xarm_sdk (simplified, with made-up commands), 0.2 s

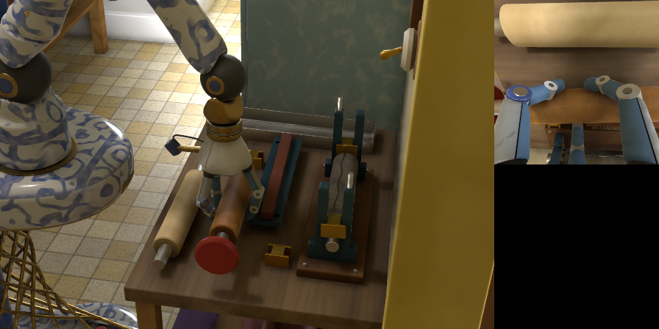R 448 -61 57, 0 -5 -100, 48 88 -4, 45, tips 0 -28 146, 23 8 144, -33 21 148. Base. Camera 726 -1081 840, -19 82 -55, 97 22 0
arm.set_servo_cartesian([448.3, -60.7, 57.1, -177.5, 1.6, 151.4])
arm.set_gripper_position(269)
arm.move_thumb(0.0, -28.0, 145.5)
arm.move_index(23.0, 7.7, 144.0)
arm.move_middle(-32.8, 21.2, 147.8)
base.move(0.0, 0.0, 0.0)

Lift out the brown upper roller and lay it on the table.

arm.set_servo_cartesian([447.2, -60.5, 55.3, -177.3, 1.7, 151.2])
arm.set_gripper_position(182)
arm.move_thumb(0.0, -21.6, 143.4)
arm.move_index(14.0, 10.7, 142.0)
arm.move_middle(-15.2, 9.1, 142.1)
